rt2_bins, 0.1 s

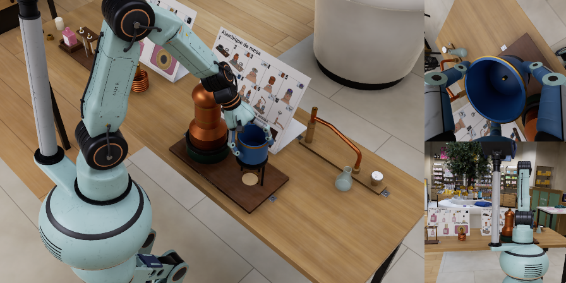R 354 -225 199, 18 -48 -86, -30 81 -51, 99, tips 0 -55 147, 49 31 147, -51 32 147. Base. Camera -460 -861 1307, 48 48 -73, 71 -71 0

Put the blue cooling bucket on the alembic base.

0 128 128 126 128 128 128 104 128 128 128 128 128 128 128 128 128 128 128 128
